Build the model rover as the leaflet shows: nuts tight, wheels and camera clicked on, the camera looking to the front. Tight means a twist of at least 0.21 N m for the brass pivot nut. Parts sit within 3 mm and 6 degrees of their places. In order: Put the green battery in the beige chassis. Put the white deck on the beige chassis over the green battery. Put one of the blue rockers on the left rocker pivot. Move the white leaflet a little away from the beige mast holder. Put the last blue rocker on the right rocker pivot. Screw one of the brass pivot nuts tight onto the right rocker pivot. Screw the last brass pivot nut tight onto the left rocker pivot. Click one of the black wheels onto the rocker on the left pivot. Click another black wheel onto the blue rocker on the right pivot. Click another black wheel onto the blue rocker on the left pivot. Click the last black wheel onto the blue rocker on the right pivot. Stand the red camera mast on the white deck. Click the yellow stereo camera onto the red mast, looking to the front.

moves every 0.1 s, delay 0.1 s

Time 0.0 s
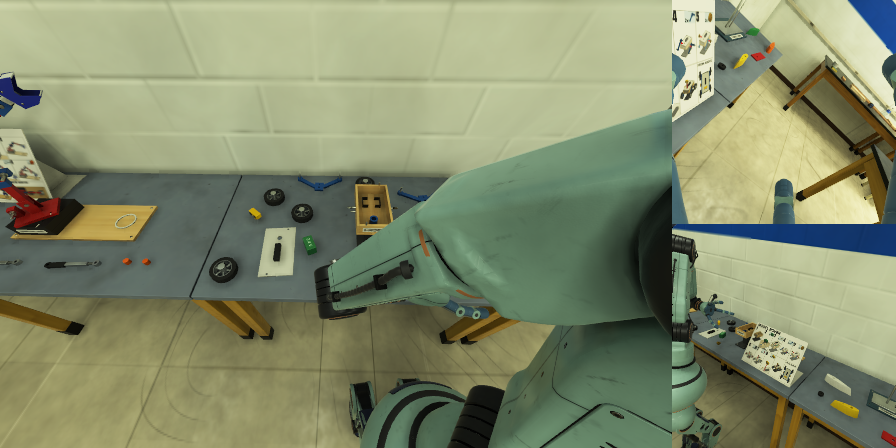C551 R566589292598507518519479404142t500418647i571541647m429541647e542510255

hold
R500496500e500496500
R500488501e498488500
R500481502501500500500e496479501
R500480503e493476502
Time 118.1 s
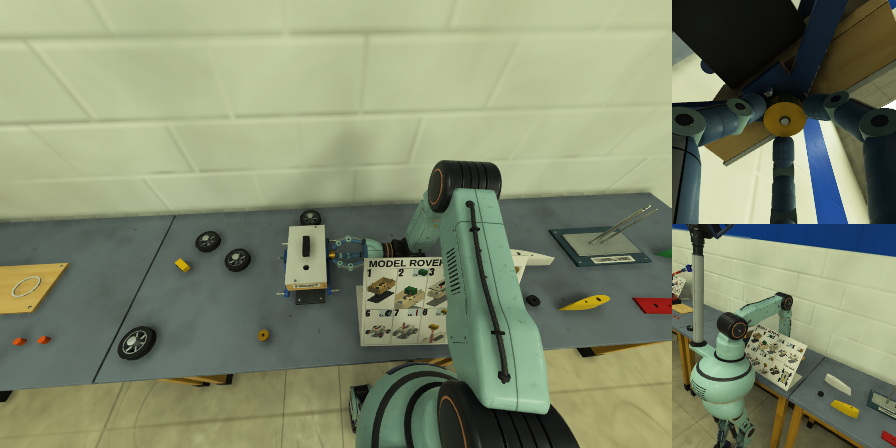C551 R504662341400500494502408462036t500473647i523513647m478512647e564575328

Ri502501500
R500500500504500500500
R500500500523500501500
R500500500543500503500
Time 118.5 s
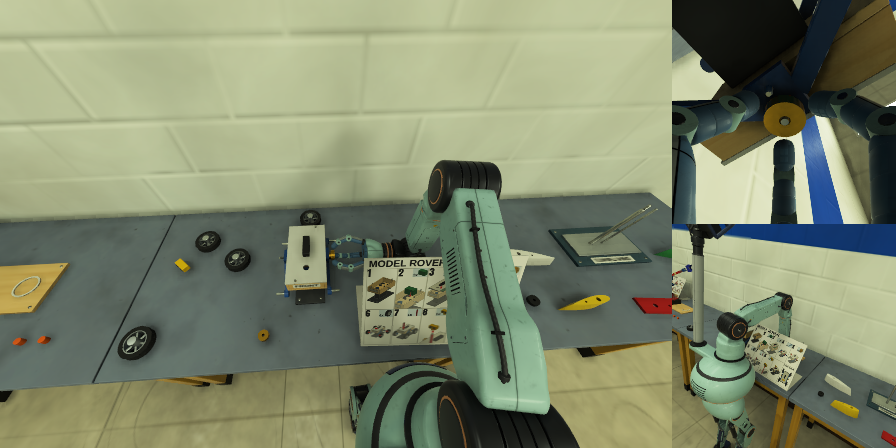C551 R504662341400501494503414449041t500471647i525515647m476514646e564575327

R500500500553500504500
R500500500555500504500
R500500500556500504500
R500500500554500504500
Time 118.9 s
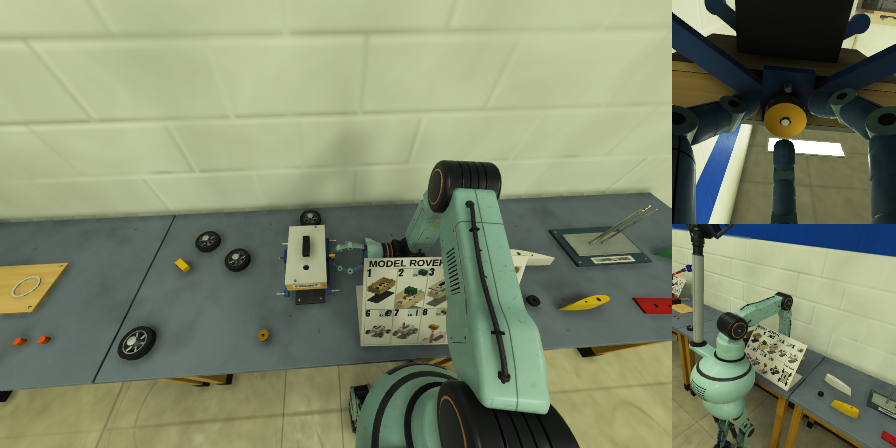C551 R504662341400500493506478403041t500471647i525515647m476514646e564575328

R500500500555500504500
R500500499555500503500
R500500499555500503500
R500500500555500504500
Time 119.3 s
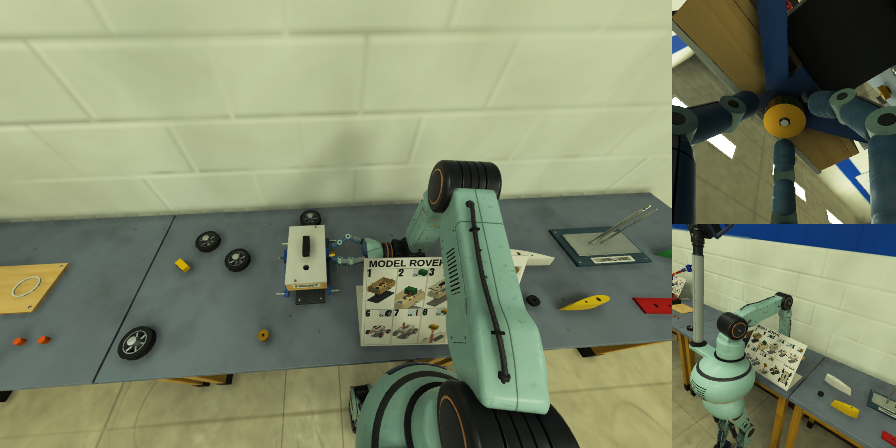C551 R504662341400501493506557418041t500471647i525515647m476514646e564575327

R500500501555500504500
R500500500555500504500
R500500500555500504500
R500500500555500504500
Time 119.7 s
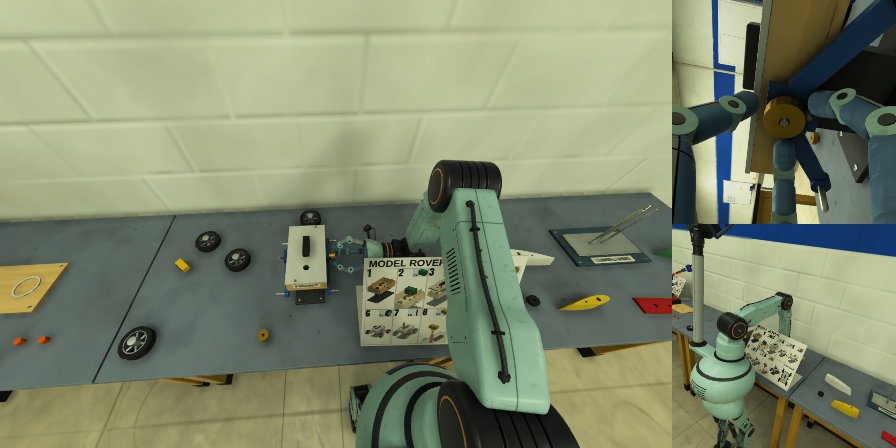C551 R504662341400501493502599486041t500471647i525515647m476514646e564575327

R500500500555500504500
R500500500555500504500
R500500500555500504500
R500500500555500504500
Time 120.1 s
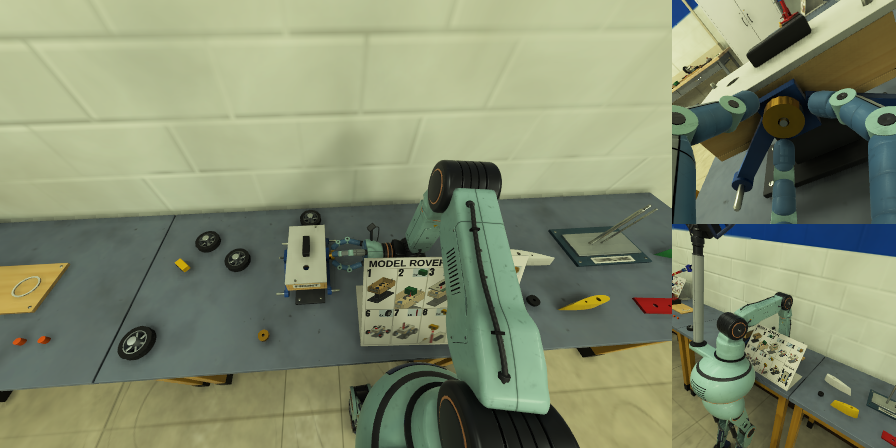C551 R504661341400500494496577564041t500471647i525515647m476514646e564575328

R500500500554500504500
R500500500555500504500
R500500500556500503500
R500500500555500503500
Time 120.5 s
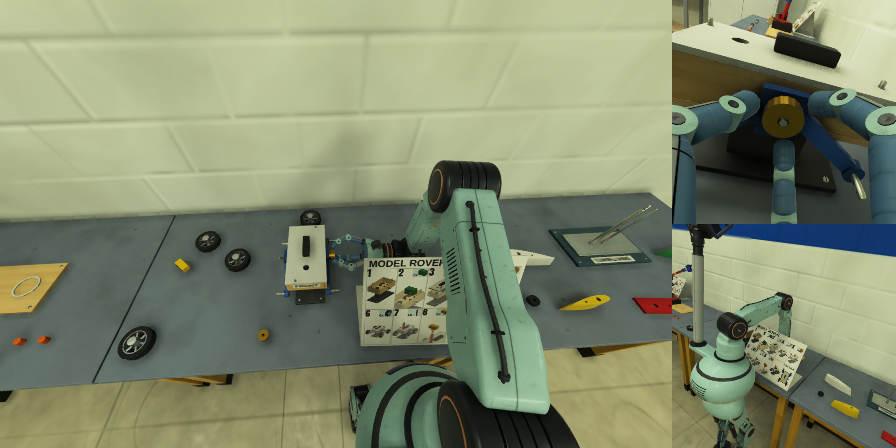C551 R504662341400501494494505600041t500471647i525515647m476514646e564575327

R500500500555500504500
R500500500552499504500
R500500500532500502500
R500500500511500500500
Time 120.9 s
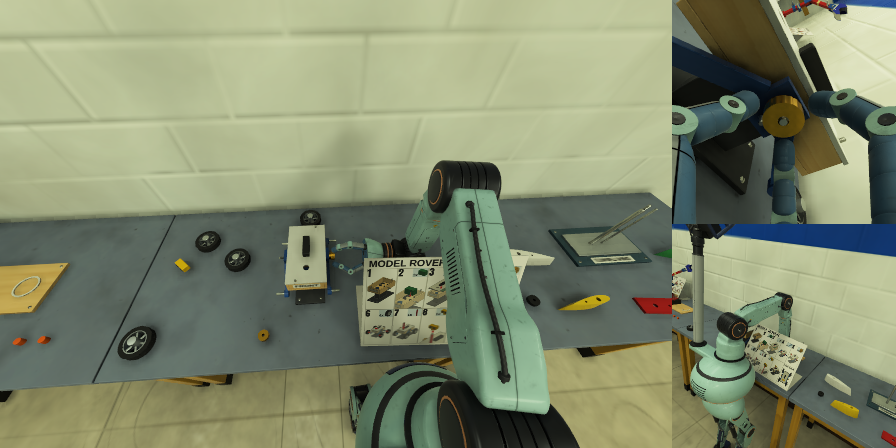C551 R504662341400500493494441580041t500471647i525515647m476514646e564575327

R500500500502500500500
hold
hold
Rt500506500i495497500m504498500
hold
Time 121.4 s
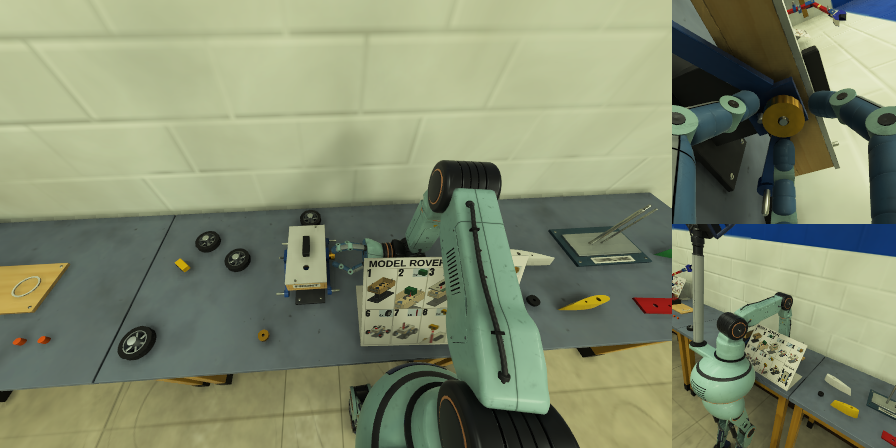C551 R504662341400500493494439579041t500471647i525514647m476514646e564575328

Rt500506500m504497500
Rt500506500i495497500m504497500
Rt500501500i495497500m504497500
Ri498499500m504498500
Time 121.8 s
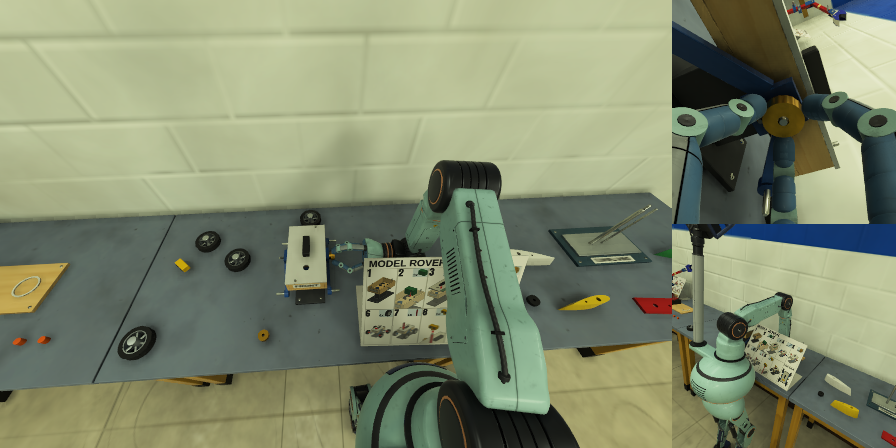C551 R504662341400500493494439579029t500477647i519511647m480511647e564575328

Rt500506498i495497498m505497498
Rt500513495i487492493m512493494
Rt500515494i485491492m514492492
hold
R500500500496500500500
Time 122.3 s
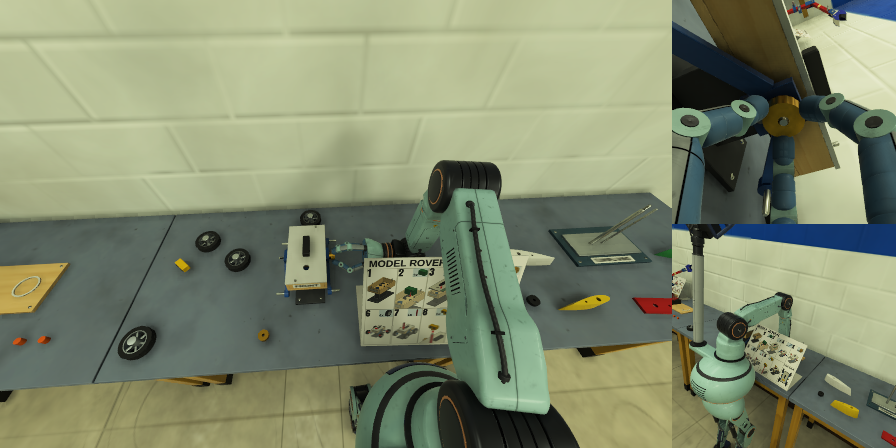C551 R504662341400500493494439579026t500479647i518511647m482510646e564575328

R500500500479500498500
R500500500460500497500
R500499500450500497500
R500499500448500497500t500514494i483491491m514490492
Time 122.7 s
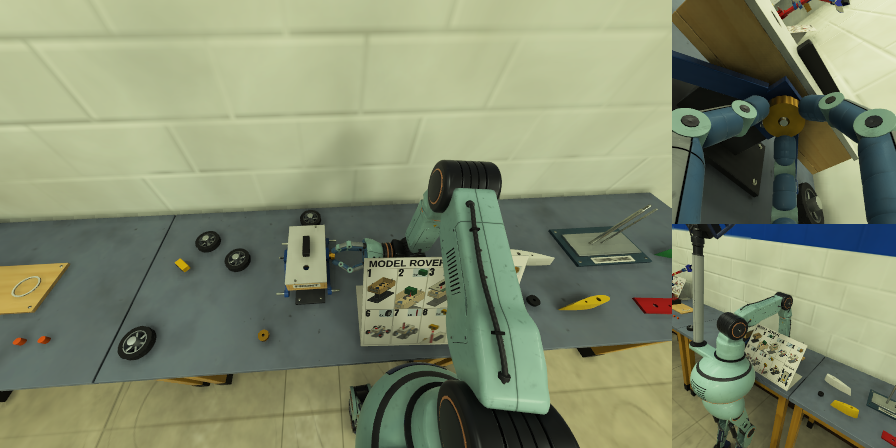C551 R504662341400501493493466594026t500479647i518510647m482511646e564575328

R500500500449500496500t500516493i481490490m516489491
R501500500449500496500t500517492i480489488m519488489
R501500500448500496500
R500500500448500497500
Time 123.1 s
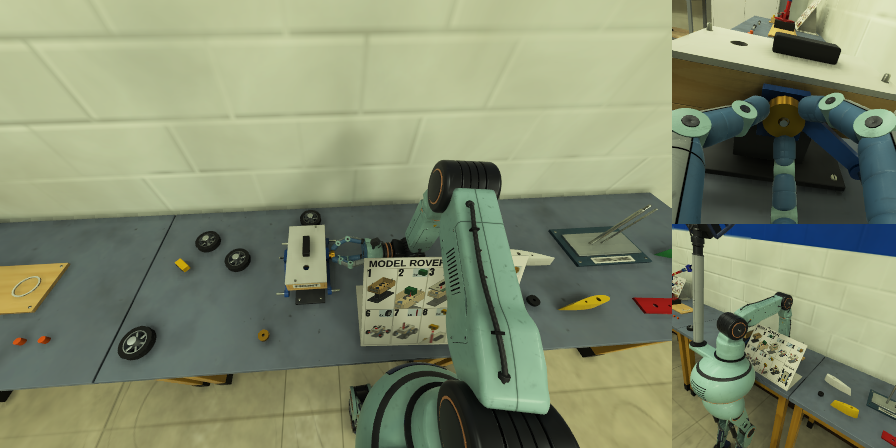C551 R504662341400501493494542591025t500479647i518510646m482511646e564575328

R501500500448501497500m518487489
R501500500449500496500
R501500500448500496500
R501500500452500496500
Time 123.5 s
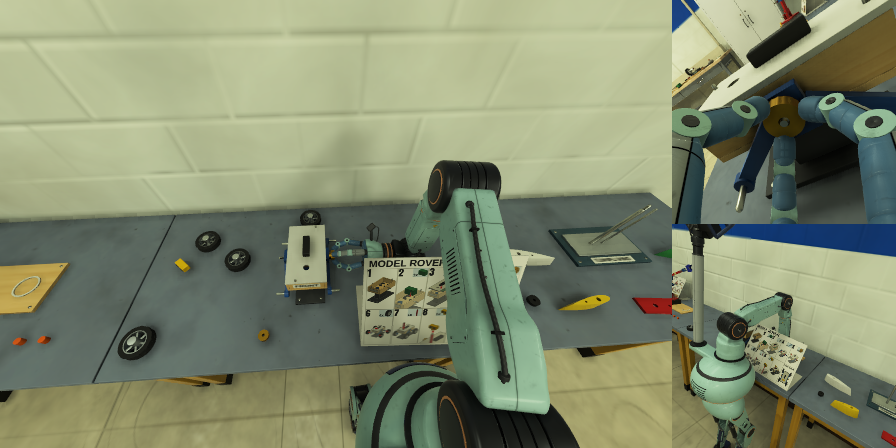C551 R504662341400500493499596527025t500480647i518510646m482511646e564575328

R501500500470500498500
R501500500489500499500
hold
hold
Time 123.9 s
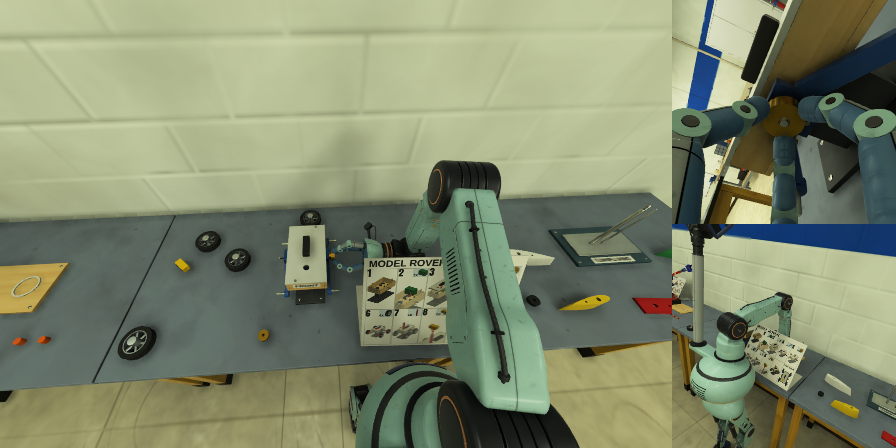C551 R504662341400501493501599490025t500480647i518510646m482511646e564575328

R501500500485500499500
R501500500469500498500
R501500500463500498500
R501500500463500497500
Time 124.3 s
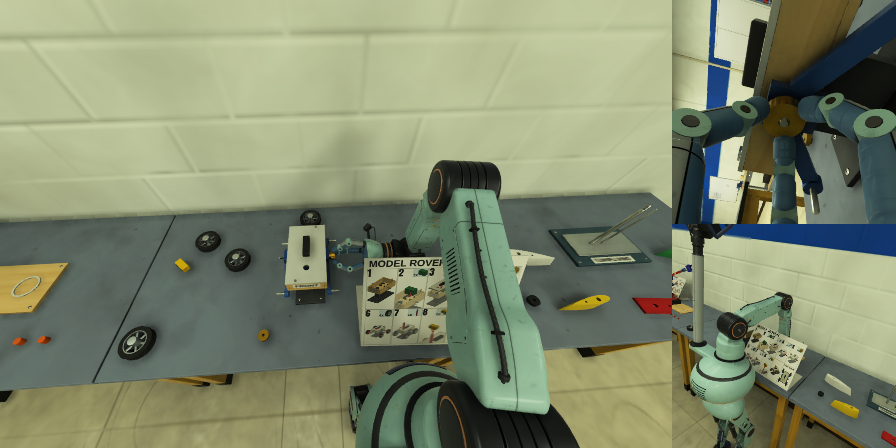C551 R504662341400500493503595468025t500480647i518510646m482511646e564575328

R501500500462500497500
R501500500465500497500
R501500501478500498500i478492488m516484489
R501500500492500499500
